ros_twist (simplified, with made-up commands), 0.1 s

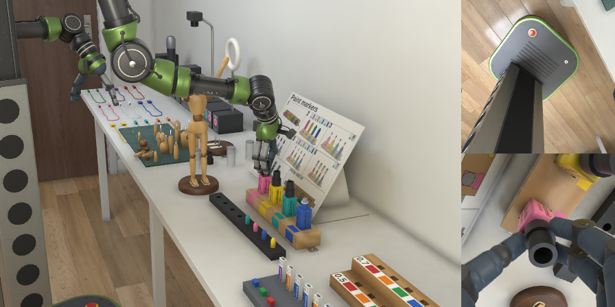R 500 -384 116, -8 -3 -100, -91 -40 9, 15, tips 0 -17 145, 12 17 147, -12 13 146. L 236 160 243, 0 0 -100, 57 -82 0, 126, tips 0 75 145, 12 -74 147, -12 -74 147. Base. Camera -486 -1502 697, 57 75 -34, 79 -61 1

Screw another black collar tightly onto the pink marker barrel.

right_twist: {linear: {x: -0.001, y: -0.002, z: 0.005}, angular: {x: -0.03, y: -0.02, z: -1.29}}
right_gripper: {position: 0.000}
right_thumb: {thumb_x: 0.000, thumb_y: 0.000, thumb_z: 0.000}
right_index: {index_x: 0.000, index_y: 0.000, index_z: 0.000}
right_middle: {middle_x: 0.000, middle_y: 0.000, middle_z: 0.000}
left_twist: {linear: {x: 0.000, y: 0.000, z: 0.000}, angular: {x: 0.00, y: 0.00, z: 0.00}}
left_gripper: {position: 0.126}
left_thumb: {thumb_x: 0.000, thumb_y: 0.000, thumb_z: 0.000}
left_index: {index_x: 0.000, index_y: 0.000, index_z: 0.000}
left_middle: {middle_x: 0.000, middle_y: 0.000, middle_z: 0.000}
cmd_vel: {linear: {x: 0.000, y: 0.000}, angular: {z: 0.00}}
